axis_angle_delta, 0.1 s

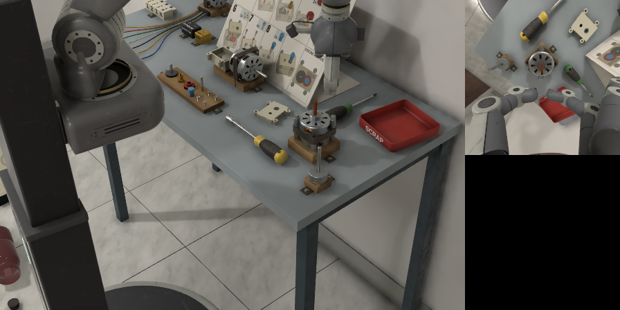R 568 -49 180, -1 0 -100, 59 81 0, 14, tips 0 -20 158, 30 123 158, 0 17 160, -30 123 158. Camera -217 -1133 1046, 34 70 -62, 88 -47 -4

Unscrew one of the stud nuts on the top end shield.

position: 0.5 -0.7 -2.1; rotation: 0.01 -0.03 -1.00 11.0; gripper: 1.4; thumb: 0.0 0.0 0.0; index: 0.0 0.2 -0.2; middle: 0.0 0.0 0.0; ring: 0.0 0.2 -0.2
